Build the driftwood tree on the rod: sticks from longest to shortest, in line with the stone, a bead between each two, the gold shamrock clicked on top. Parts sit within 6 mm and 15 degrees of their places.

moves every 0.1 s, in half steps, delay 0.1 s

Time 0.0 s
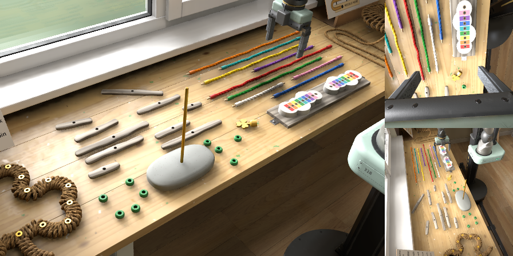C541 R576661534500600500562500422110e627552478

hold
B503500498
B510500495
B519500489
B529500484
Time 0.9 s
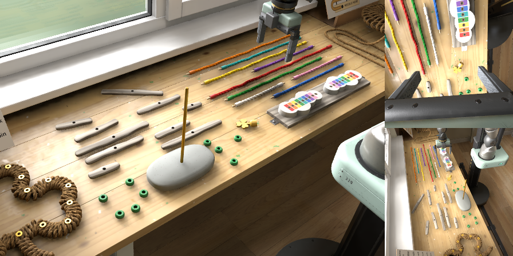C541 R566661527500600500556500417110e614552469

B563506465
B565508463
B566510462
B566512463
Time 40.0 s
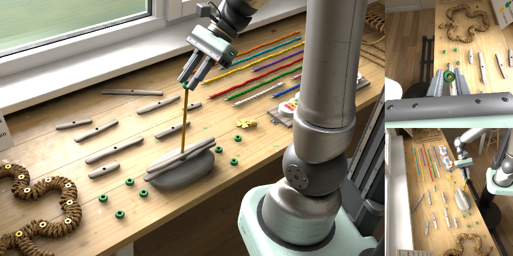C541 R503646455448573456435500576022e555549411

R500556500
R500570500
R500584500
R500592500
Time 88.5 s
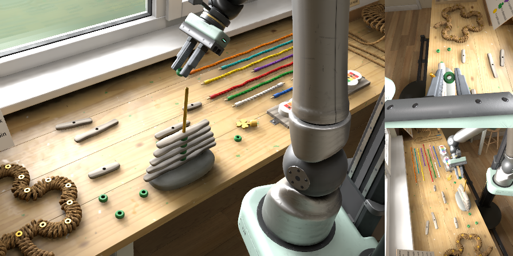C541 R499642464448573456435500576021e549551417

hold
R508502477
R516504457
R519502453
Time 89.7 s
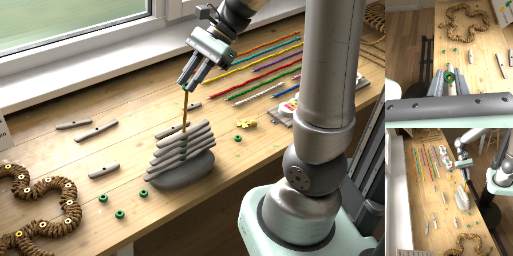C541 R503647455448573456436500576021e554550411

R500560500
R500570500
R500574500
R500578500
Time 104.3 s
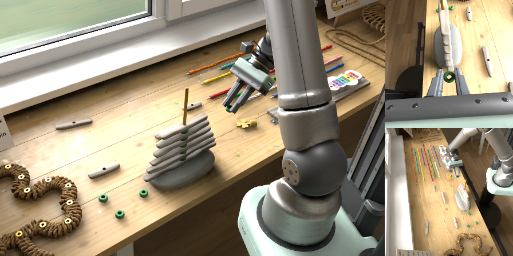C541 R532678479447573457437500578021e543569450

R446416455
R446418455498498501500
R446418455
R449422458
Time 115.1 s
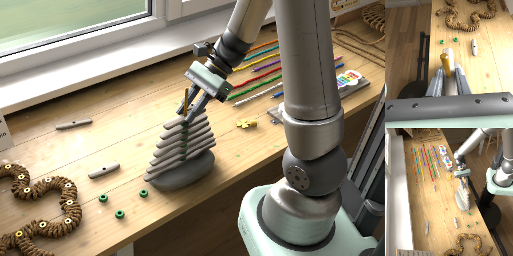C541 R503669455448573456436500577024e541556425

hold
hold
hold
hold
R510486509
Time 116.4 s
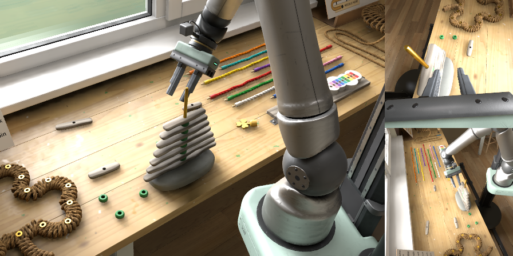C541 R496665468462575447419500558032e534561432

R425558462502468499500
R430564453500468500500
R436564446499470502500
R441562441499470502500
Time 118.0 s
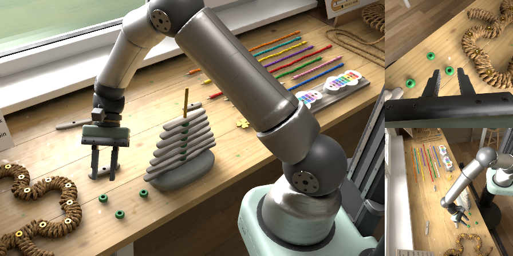C541 R457703432499573432400500502032e497589433

R500544475
R499548473
R499538479
R500524485
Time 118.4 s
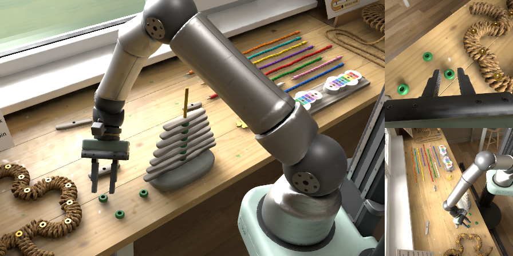C541 R457712427499573432400500502032e494593434

R500514492
R501506496
hold
R500500500
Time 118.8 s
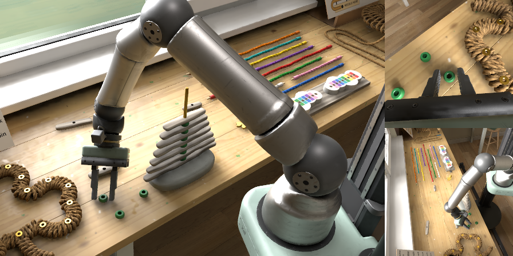C541 R457714426499573432400500502032e493594434

R500500500500500500468
hold
R500500500
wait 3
R499480510
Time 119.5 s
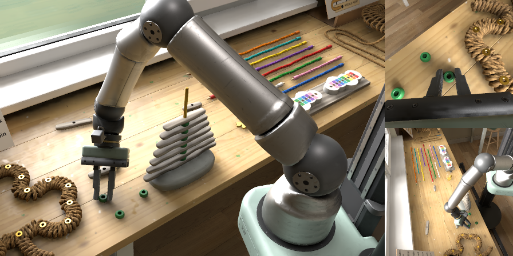C541 R457714426499573432400500502022e493594434

R502458523
R513436537500504500500
R525422546500510500500
R534416550500514500500
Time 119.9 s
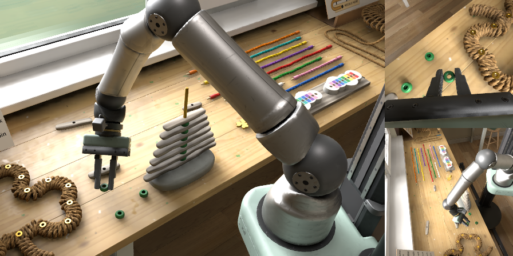C541 R458706430498573432400500503022e497589434

R536414551498516499500
R538414551498520499500
R540414552500522500500
R541414550500524500500
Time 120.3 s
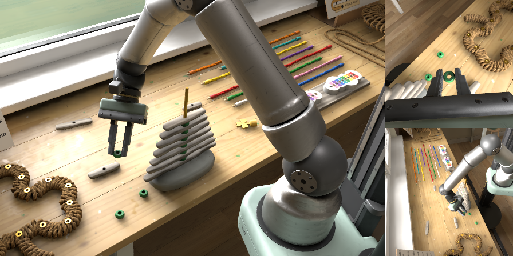C541 R466687442489573433401500517022e509576433

R542416552498528499500
R544418551498532499500
R549418548500534500500
R555420543500534500500
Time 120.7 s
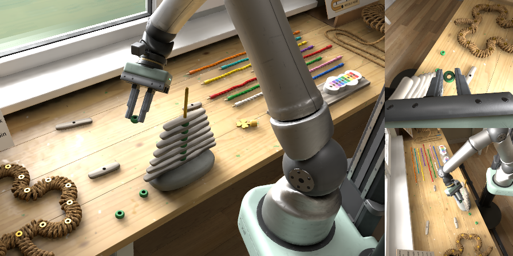C541 R475668453474573437407500538022e523565431

R562424541500536500500
R565430536500538500500
R565436527500538500500
R559448518500532500500
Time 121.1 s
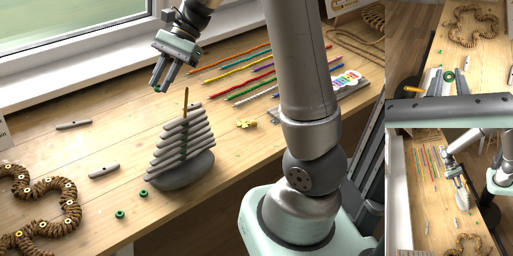C541 R489651462457573447421500562022e538556424

R549462511500526500500
R528480503499516498500
hold
R498502501500500500500
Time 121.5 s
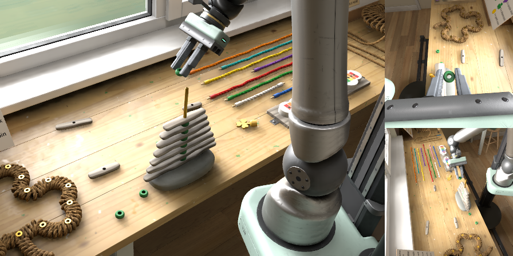C541 R499642464448573456436500576022e549551416

hold
R500500500
R501500496
R510500478
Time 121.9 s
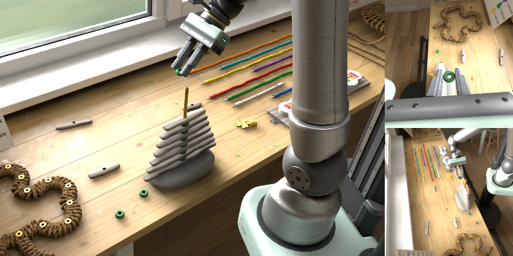C541 R499643465448573456436500576022e549551416

R519502459
R520502456
R515504465
R509506480
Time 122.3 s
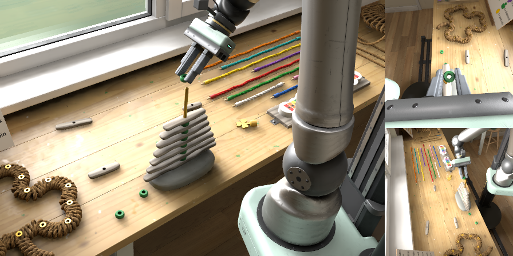C541 R502643458448573456436500577022e553550411

R504508493
R500512500
R500516500
R500528500
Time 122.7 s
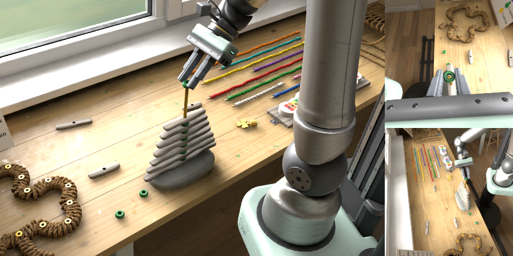C541 R503645455448573456436500576022e554549410

R500542500
R500560500
R502574501
R500570500
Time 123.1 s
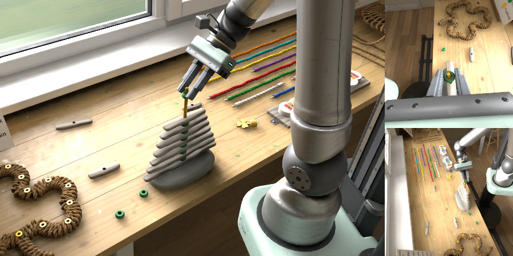C541 R503654455448573456435500576022e550551415

R500556500
R500534500
R500514500500500500510
R500504500
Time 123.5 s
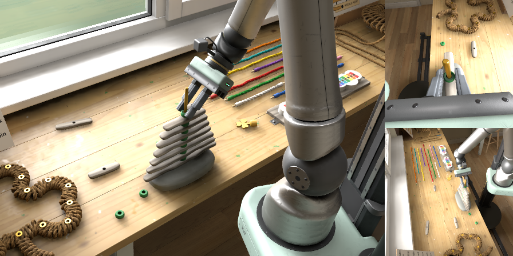C541 R503666455448573456435500576027e542555423

hold
hold
hold
R512486509500500500505
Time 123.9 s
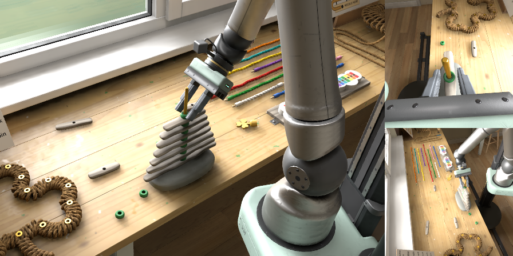C541 R503667455448573456435500576032e542555423

R524472521
R527474530
R521484539
R502492548501502498500
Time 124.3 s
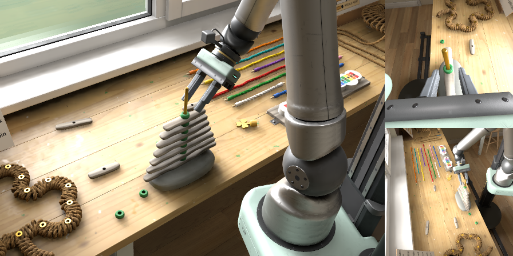C541 R508662460448573456435500576037e544554423

R477500554500504500500
R453508554500506500500
R435516551500508500500
R422526546502510501500
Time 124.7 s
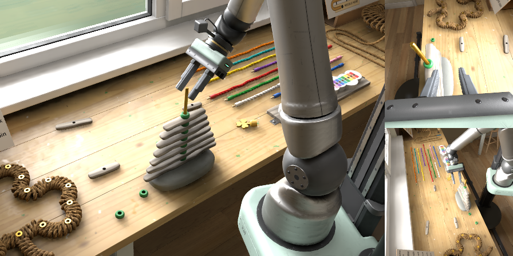C541 R501663472447573458438500579037e540558429

R412534543502510501500
R407538538500510500500
R406542535500510500500
R405546533502510501500
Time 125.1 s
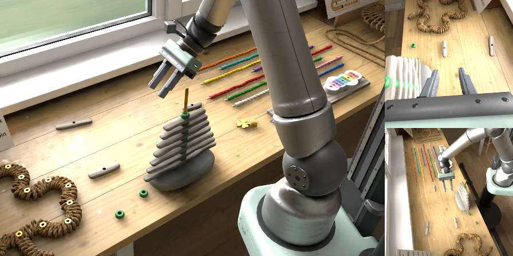C541 R482670481444573461444501583037e529565437

R405548531502510501500
R406550529502510501500
R408552527500510500500
R410554528500508500500
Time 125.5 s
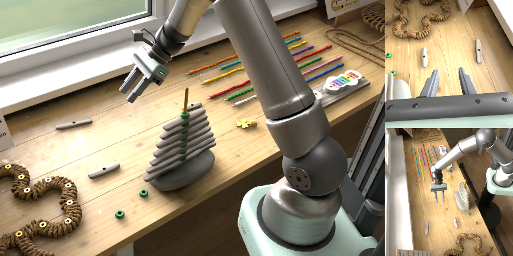C541 R462681488442574465449500586037e518576443

R412556528502508501500
R417554526501508502500
R421552525501508502500
R428548522
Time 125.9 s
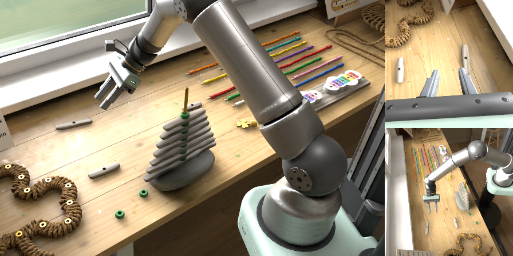C541 R443693494440573468454500589037e508589449

R435544520500506500500
R447536519
R459530514502504501500
R478516507
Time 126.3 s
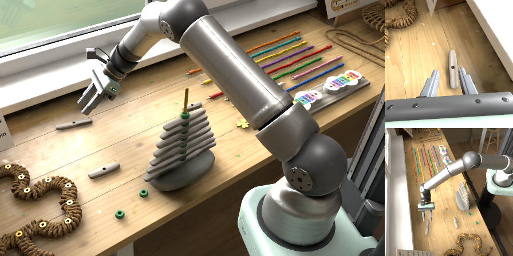C541 R430702498439573470457501590037e501603452

hold
hold
R500500500
R496504499
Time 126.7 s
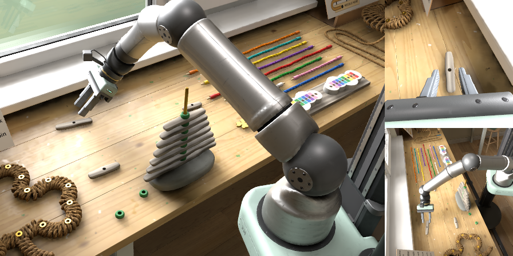C541 R428703499439573471457500590037e500605453

R487524495
R478544490
R478548488
R482536491
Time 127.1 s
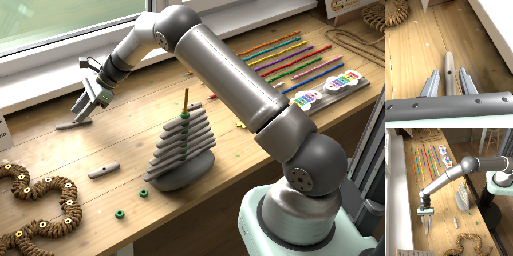C541 R425709497439573471457500590037e498609453

R489524495
R492514498
R496506499
hold
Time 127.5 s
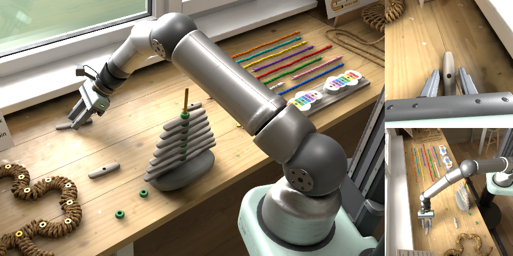C541 R422714496439573471457500590037e496614454

hold
R500500500500500500463
hold
hold
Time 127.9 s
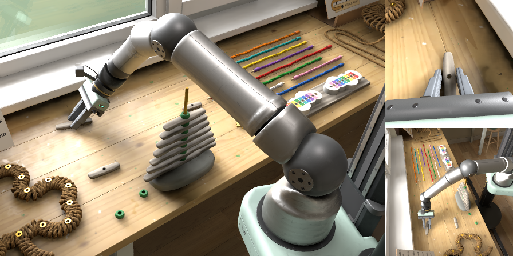C541 R422714496439573471457500590024e496614454

hold
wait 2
R511482505
R523460508
R541442501
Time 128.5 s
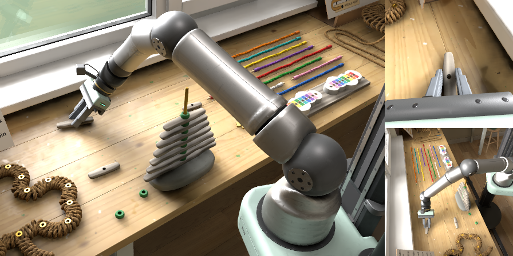C541 R424711497438573471458500591024e497613454

R557434486500496500500
R570426477500494500500
R576426472498492499500
R577428468498492499500
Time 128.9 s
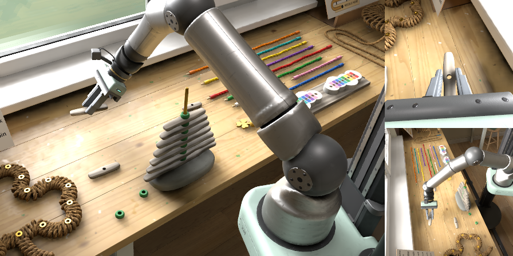C541 R439695493439573470455499589024e506592449

R579428467498492499500
R580430465498490499500
R580430465498488499500
R580432463500488500500
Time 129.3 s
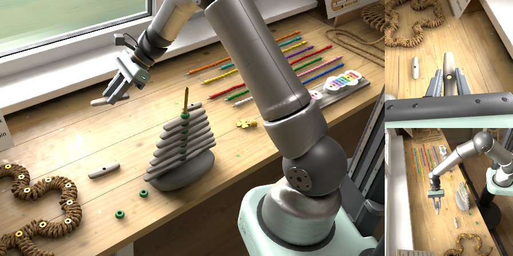C541 R454681486441573466450500587024e514580444

R581432461501488498500
R580432463499488498500
R580432463498490499500
R580432463498490499500
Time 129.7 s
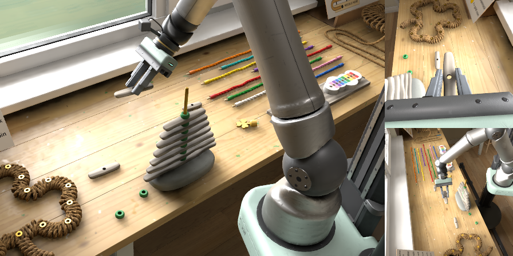C541 R474664477444573461443500582024e529564433

R580430463500490500500
R580432463500490500500
R580434463499490498500
R569440466499492498500
